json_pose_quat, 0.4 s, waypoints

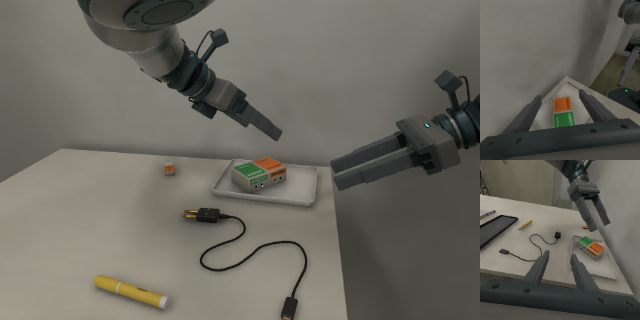R 471 48 107, 70 55 -47, 62 -79 0, 54. L 680 38 141, -11 -77 -63, -99 14 0, 96. Camera 207 529 372, 67 -62 -41, -68 -73 -1
{"right": {"position": [0.471, 0.048, 0.107], "rotation": [0.168, -0.810, -0.280, -0.488], "gripper": 0.054}, "left": {"position": [0.680, 0.038, 0.141], "rotation": [0.326, 0.591, -0.682, 0.281], "gripper": 0.096}}

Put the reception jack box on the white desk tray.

{"done": true}
